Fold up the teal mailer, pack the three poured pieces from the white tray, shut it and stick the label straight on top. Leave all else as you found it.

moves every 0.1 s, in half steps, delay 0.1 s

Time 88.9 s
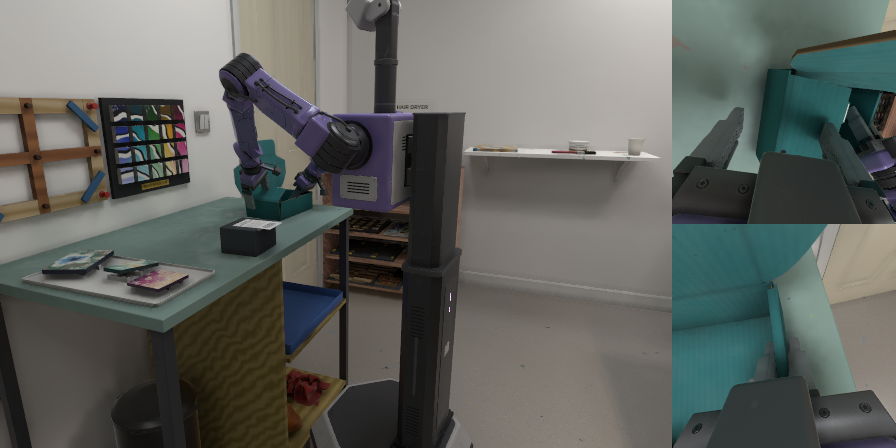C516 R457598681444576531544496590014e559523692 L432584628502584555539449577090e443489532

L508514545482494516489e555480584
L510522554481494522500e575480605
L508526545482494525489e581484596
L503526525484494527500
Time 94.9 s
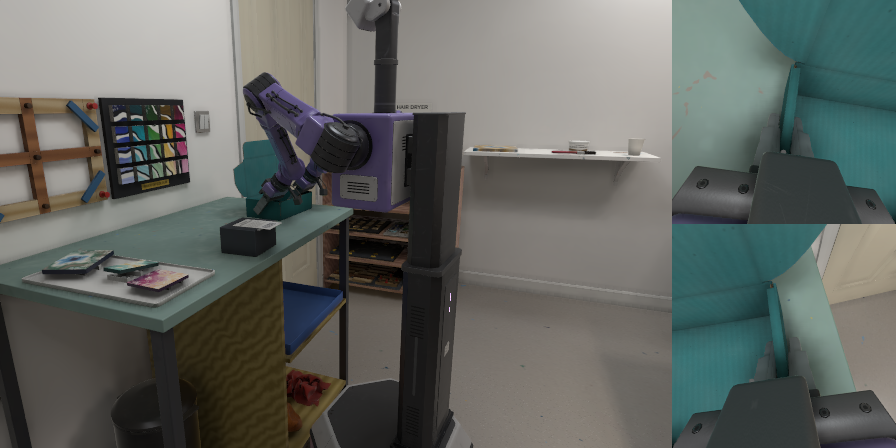C516 R456598681444577531544495590015e558523692 L431597632441575528545502589013e452498557

L498518502493500505500
L498526502
L498534502493498503509
L498540502
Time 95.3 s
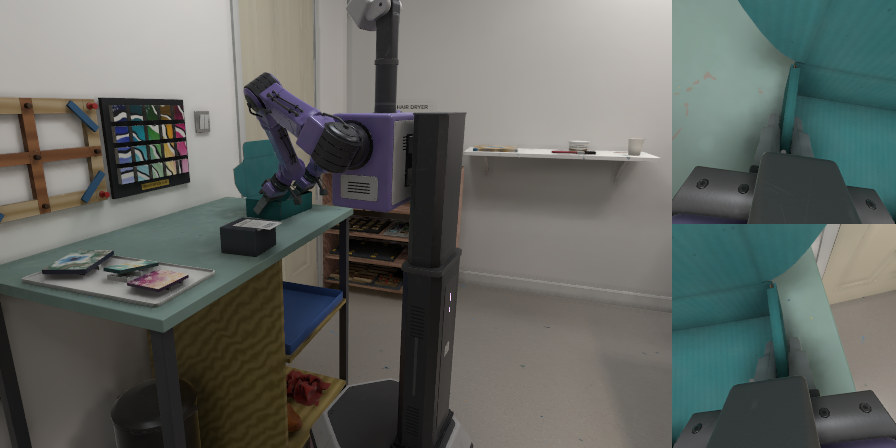C516 R456598681444577531544495590015e558523692 L431597632440575528545503589014e452498558

L497536503497500503510
L497534503499500504504
L495532503499500506500
hold
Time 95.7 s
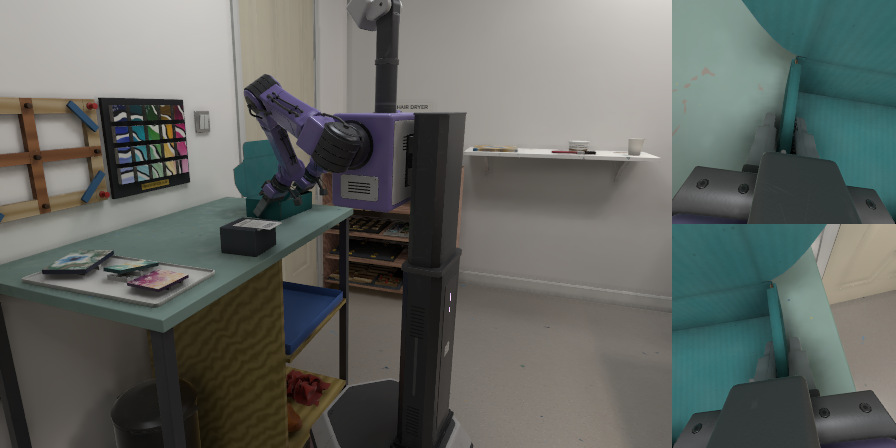C516 R456598681444577531544495590015e558523692 L431599632442577526545504589019e452499558

L493528503500498508508
L495508503
L495484503e510488502
L495476503
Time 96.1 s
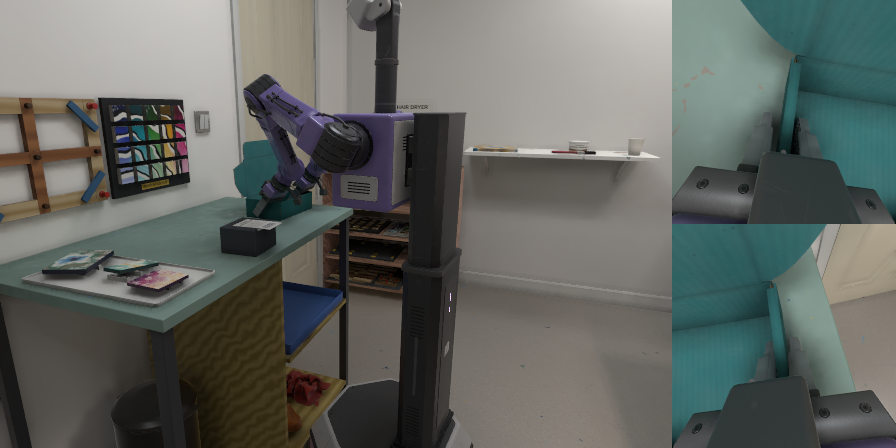C516 R456598681444577531544495590015e558523692 L431599632442578525545505589027e452499558

hold
R498516502
hold
hold
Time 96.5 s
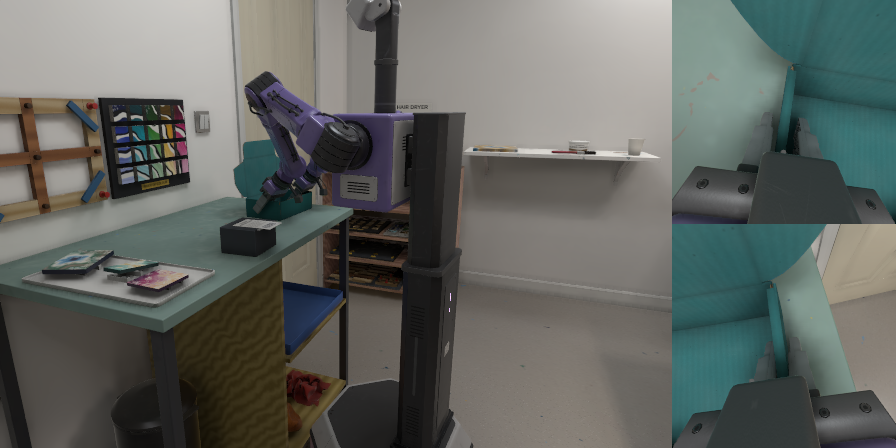C516 R456598681444577531544495590015e558523692 L431596632439575525545506589027e453497558

R498516502504502499513 L496468499
R498512502 L496434499498500498500
R498494502 L496410501e501452459
R496468499 L498414502499502496500
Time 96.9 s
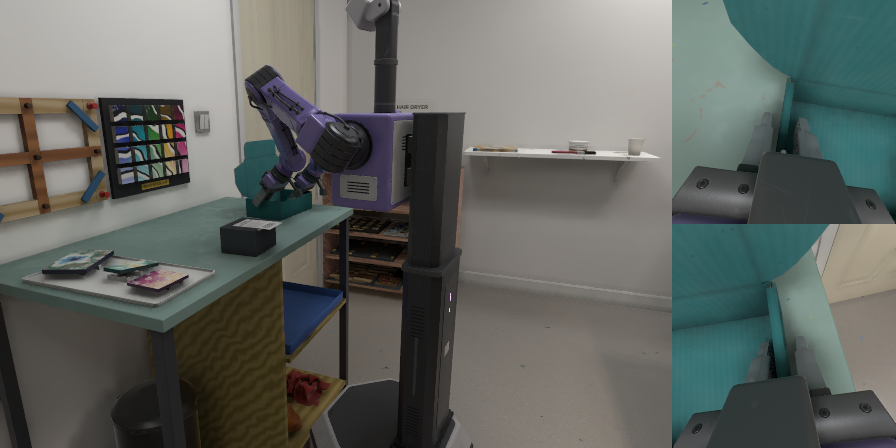C516 R456599681445577532544495590028e558522692 L431588632440576525544506589027e453494556

R498440502 L498442502
R500422500 L500472500
R502416500
R500420498
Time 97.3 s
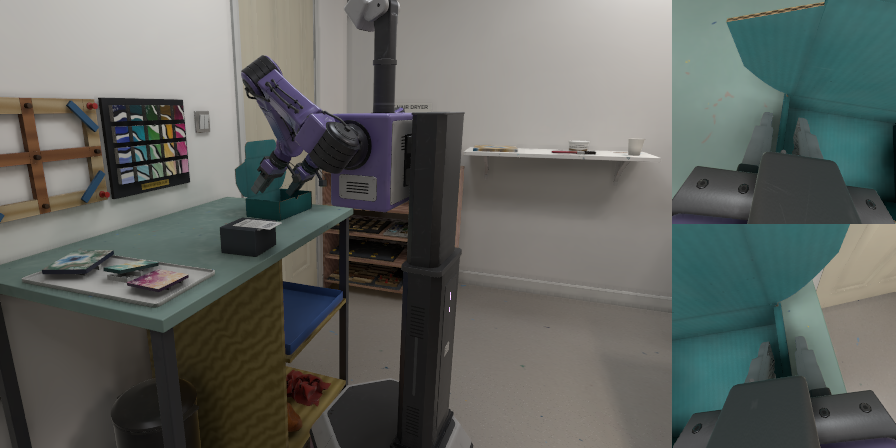C516 R456588681445576533545494589028e560519692 L431578632441577525545505589027e453488550

R498446500
hold
hold
hold
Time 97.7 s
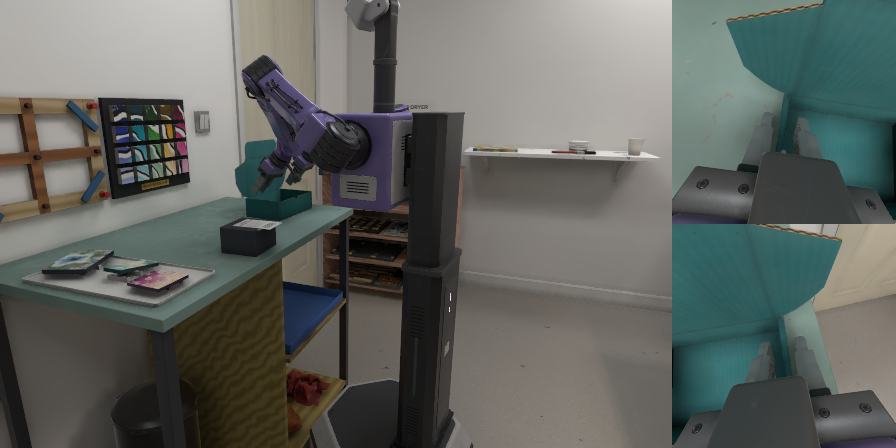C516 R456579681445576533545494589028e563516691 L431578632441577525545505589027e453488550

hold
hold
hold
R500500498 L503500497
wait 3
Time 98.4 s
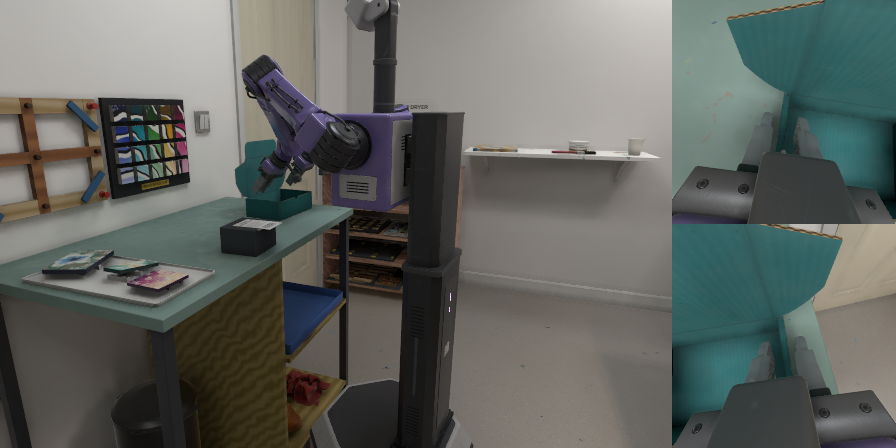C516 R456579681445576533545494589028e563516691 L431578632441577525545505589027e454488550

hold
R520500537489502483500 L492500455499500496500
R541500573481504467500e527502500 L483500410496498491540e472476424
R554496596473506457500e523500499 L478498378495498487540e462474395
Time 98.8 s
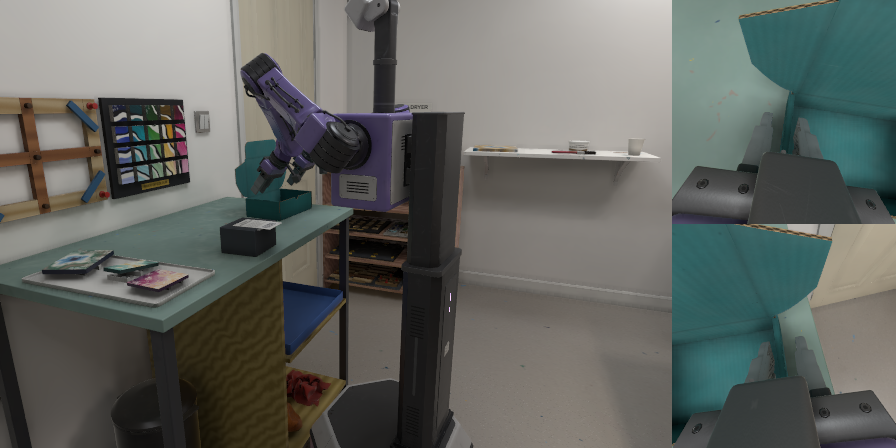C516 R458579685450581531545494589028e563516691 L430578627442578525545505589027e453487548

R557498595471506455500e504496499 L480498372493498484540e466480388
R554496596471506455500e486490499 L477500374493498484531e473484381
R556498599471506455500e467488499 L477502374493498486500e478492378
R555498601472506453500e451486497 L477502374493498486500e483500373
